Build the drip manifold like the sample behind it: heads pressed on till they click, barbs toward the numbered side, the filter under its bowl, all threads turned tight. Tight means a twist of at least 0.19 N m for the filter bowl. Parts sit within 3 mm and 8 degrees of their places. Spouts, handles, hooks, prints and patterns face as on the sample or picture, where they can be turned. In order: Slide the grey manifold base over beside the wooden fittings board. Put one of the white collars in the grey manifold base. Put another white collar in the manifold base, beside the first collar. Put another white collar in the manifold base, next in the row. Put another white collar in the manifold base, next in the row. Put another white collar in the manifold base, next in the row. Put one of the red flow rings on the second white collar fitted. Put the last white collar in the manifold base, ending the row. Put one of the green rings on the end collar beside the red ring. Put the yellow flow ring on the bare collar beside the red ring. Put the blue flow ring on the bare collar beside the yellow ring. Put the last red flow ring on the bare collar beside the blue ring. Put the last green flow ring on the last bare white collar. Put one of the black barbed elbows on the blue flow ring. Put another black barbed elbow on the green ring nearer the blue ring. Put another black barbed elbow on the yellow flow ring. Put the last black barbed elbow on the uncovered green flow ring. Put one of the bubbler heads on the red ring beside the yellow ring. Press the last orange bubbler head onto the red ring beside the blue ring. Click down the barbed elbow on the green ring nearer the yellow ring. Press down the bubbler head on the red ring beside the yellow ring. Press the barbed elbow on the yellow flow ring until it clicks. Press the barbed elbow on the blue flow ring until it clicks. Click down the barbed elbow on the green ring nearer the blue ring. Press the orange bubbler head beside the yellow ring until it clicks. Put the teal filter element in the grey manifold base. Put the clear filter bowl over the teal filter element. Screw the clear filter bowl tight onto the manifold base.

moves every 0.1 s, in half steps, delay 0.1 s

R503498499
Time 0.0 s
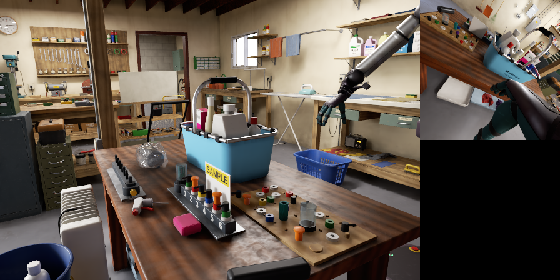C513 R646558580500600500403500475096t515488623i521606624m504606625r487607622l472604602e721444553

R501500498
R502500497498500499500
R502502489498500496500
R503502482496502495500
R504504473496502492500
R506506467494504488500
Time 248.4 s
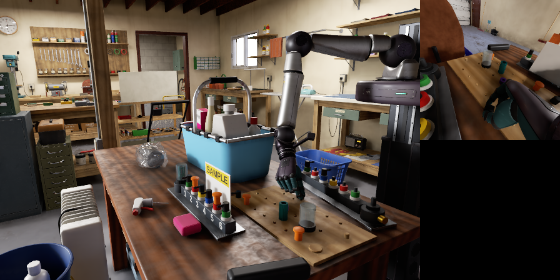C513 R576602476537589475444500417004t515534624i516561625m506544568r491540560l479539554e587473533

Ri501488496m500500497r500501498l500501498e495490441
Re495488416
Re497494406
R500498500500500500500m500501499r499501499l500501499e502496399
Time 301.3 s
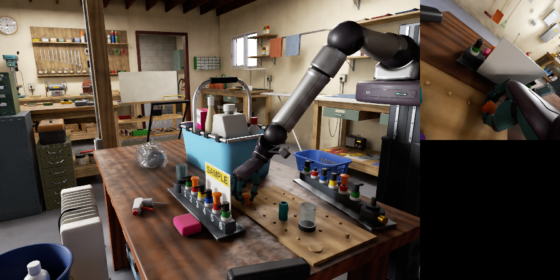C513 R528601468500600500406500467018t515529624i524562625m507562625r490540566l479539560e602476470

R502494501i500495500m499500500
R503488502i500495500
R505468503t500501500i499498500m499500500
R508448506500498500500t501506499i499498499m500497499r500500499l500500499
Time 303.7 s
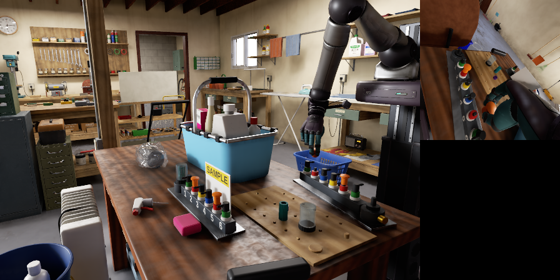C513 R598572505500600500451500413012t515531624i524556625m506558625r490543556l478541551e603452477

R503520502
R502522501
R502518501
hold
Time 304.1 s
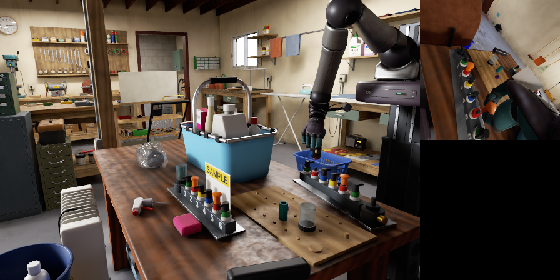C513 R599575505500600500452500413012t515530624i524556625m506558625r490543556l478541551e602456477

R501504503
hold
hold
hold
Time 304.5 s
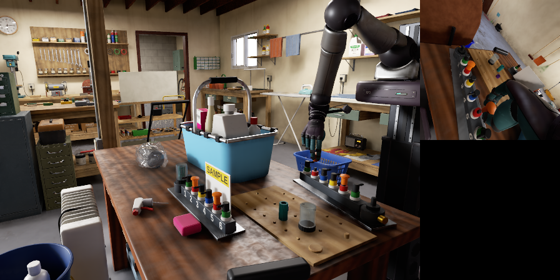C513 R599576505500600500451500413012t515530624i524556625m506558625r490543556l478541551e601457477

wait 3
R503508499498500503500
R503516499494500505500
R503526499492500509500
R503530499490500510500
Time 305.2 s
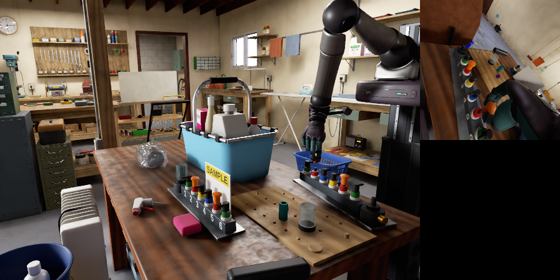C513 R599578505498600498451498413012t515530624i524556625m506558625r490543556l478541551e600459478

R502528501
R502524501495500504500
R500518500
R502516501
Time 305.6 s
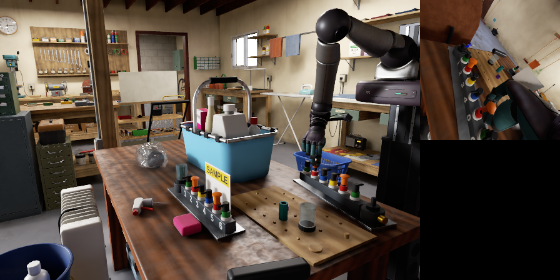C513 R599583505494600494452492413012t515530624i524556625m506558625r490543556l478541551e596465481

hold
hold
Rt499508498m500495498
Rt499510498
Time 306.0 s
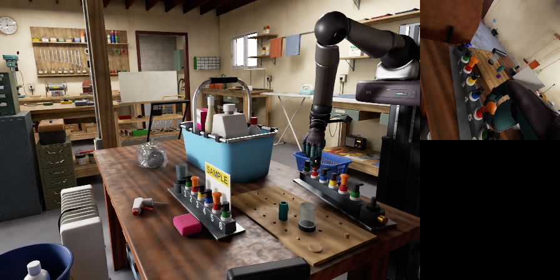C513 R599584505494600494452492413012t515530624i523556625m506558624r490543556l478541551e596467482

hold
hold
R501504498t501517494i499493497m500491496r500500501
R501506498t503527489i498488495m499486493
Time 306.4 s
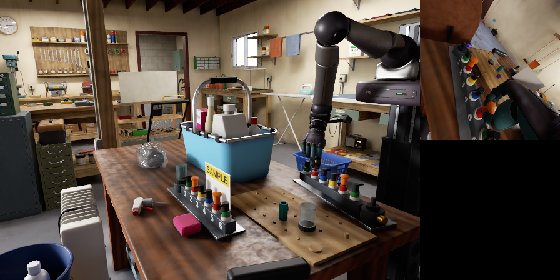C513 R599584505494600494452492413011t514531624i523556625m506558625r490543556l478541551e596467482

R501512498t503528488m499485492
R499518497t503528489r500501499
R498522499
R498526499
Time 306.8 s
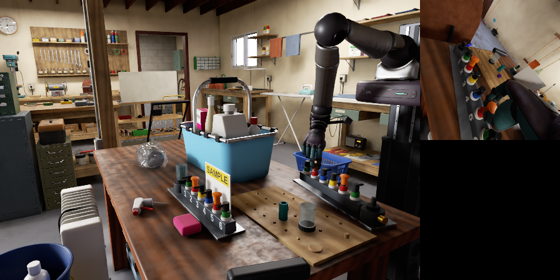C513 R599586505494600494452492413009t514532623i524554624m505558624r490543556l478541551e595468482

R500528500
R498526499
R498524499t503529488i497490496m501488495
R497522501
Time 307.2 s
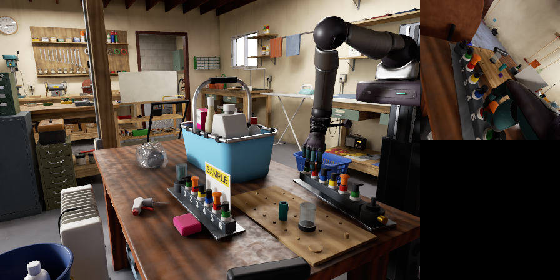C513 R599588504494600494452492413006t516532624i523550623m505557623r490543556l478541551e595470482

hold
R496522502
R496518502e499516494
R496512502
R496510502
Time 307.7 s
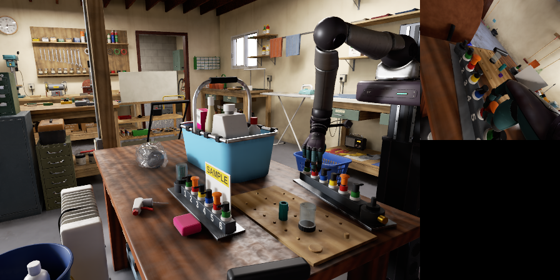C513 R599588504494600494452492413007t516532624i523550623m507557624r490543556l478541551e595471482

R496508502
hold
hold
R497504505t502522492i498494497m498490496
R497500508t500508498i499498499m499496499
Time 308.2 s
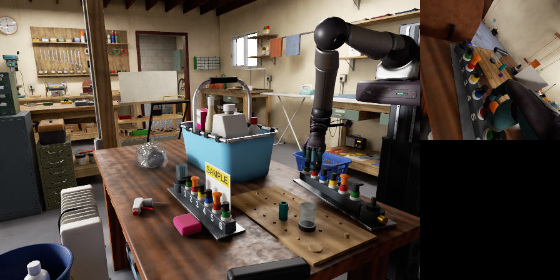C513 R599588504495600494452492413007t516532624i523550623m507558624r490543556l478541551e595471482

R496500509t500499500i500501500m501501500
Rt500497500i500502500m501503500
Rt500495500i500504500m501504500
R497498508t499488500i501517501m500512500r500498503l500500503
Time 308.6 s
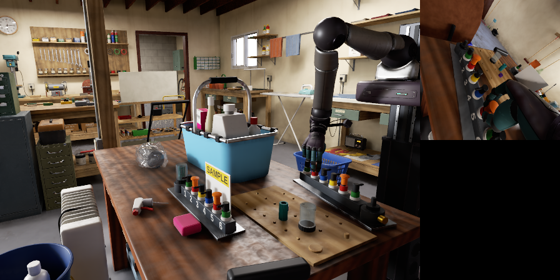C513 R599588504495600494452492413011t516531624i523553624m507560625r490543556l478541551e595471482

R498490506t499492500i500521501m499512500r500499503l500499503
R501478503i500517500m499507500r500498506l501498506
R502462501503500499500t500500501i500504501m499501501r500499504l500498504
R500450500505500496500i500498501l500500503
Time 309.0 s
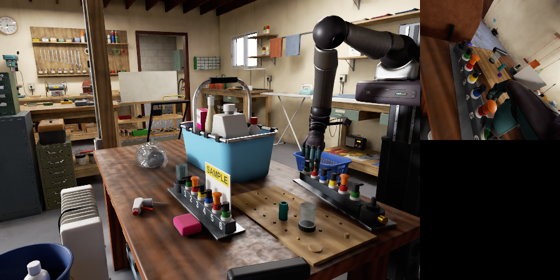C513 R599586505494600494452492413037t515521624i524575625m507572625r490541561l479540556e595470483

R500446500506500495500r500500502l500500502
R500448500507500493500t500501500
R502458501506500492500r500500502e528452478
R500468500506500495500r500500502l500500501
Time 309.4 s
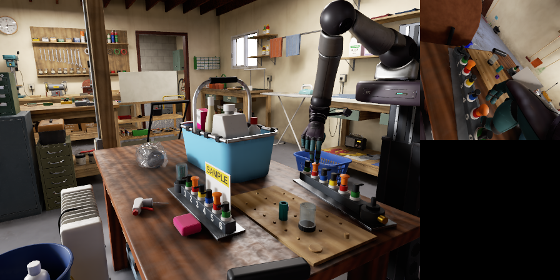C513 R599578505497600497452496413035t515522625i524572626m506571626r490541564l478539558e599460480

R502482501
hold
hold
hold
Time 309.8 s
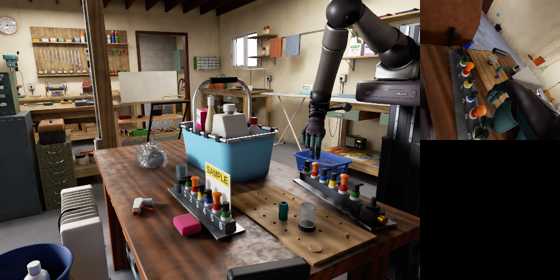C513 R599574505499600500451500413034t515522625i524572626m506571626r490541565l478539559e602455477

R499500504498498499500t500501500i500498500m500499500
R498500511t500509498i500495499m500496498
R493502527500496500500t500504500i500496500m500496500r500499501
R490506542500494500500t501510498i499495499m500495499r500500499l501500499
R488514553500494500500t500498501i500500501m500499501r499500500l501500500
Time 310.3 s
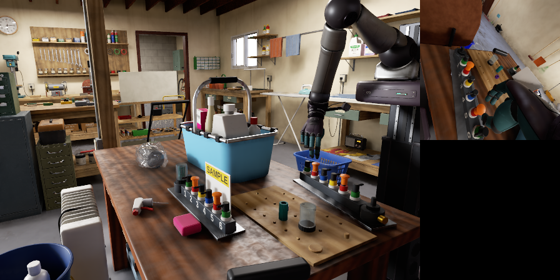C513 R598574507500600500452500412025t515528624i524568625m506568625r490540566l478539559e601456478

R485520553500494500500i500501500
R489524544500494500500r500500501
R493522532m500501500
R497516518
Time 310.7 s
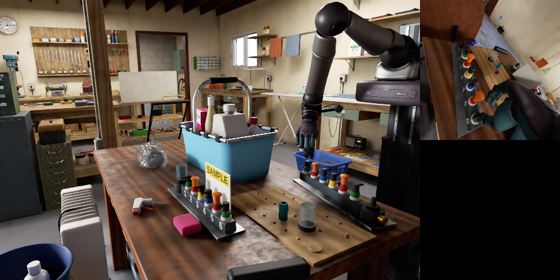C513 R596577515500600500456500410026t515527624i523567625m506567625r490540566l479539559e596461485

R499510509
R501512503
R502516501
R502522501
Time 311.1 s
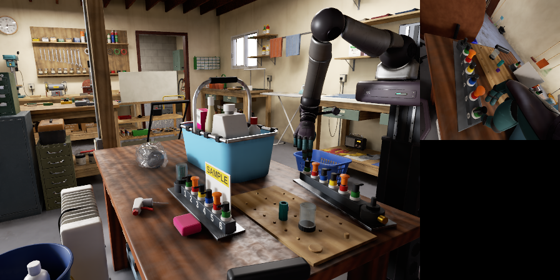C513 R595580517500600500457500410027t515526625i523567625m506568625r490540566l479539559e594464487

R502526501
R502524501
R502518501
R502510501
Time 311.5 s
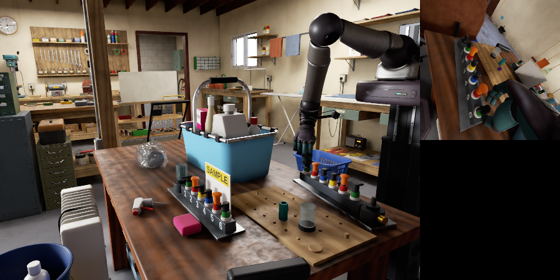C513 R595584517500600500457500410027t515526625i523567625m506568625r490540566l479539559e593467488

hold
hold
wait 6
R502500501500496500500t500506500i500496500m500495500
Re502508489
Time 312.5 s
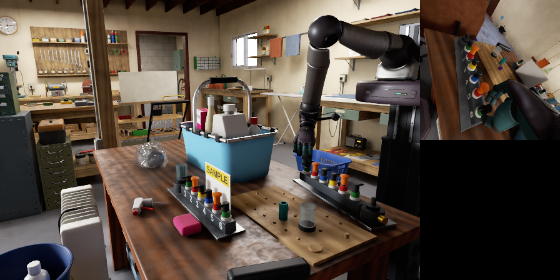C513 R595585517500600500457500410027t515526625i523567625m506568625r490540566l479539559e593468488

R502500501500496500500t500506500i500496500m500495500
Rt500505500i500496500m500495500
Rt500500499i500496500m500495500
R501498498500498500500t500500499i500496500m500499499
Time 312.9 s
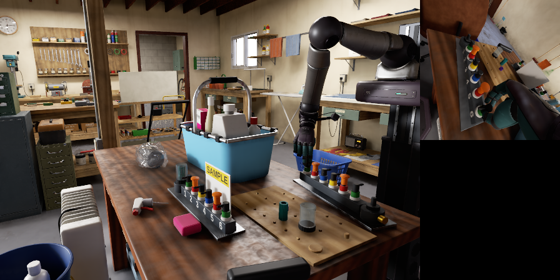C513 R595586517500600500458500409015t515532625i523562625m506562626r490540566l479539559e593469487

R501500498500496500500i500495500m500500499
R502500501500492500500i500495500
R502500501500490500500t500503500i500500499m500498500
R502498501500488500500t501508498i499499499m500496499r500500498l500500499
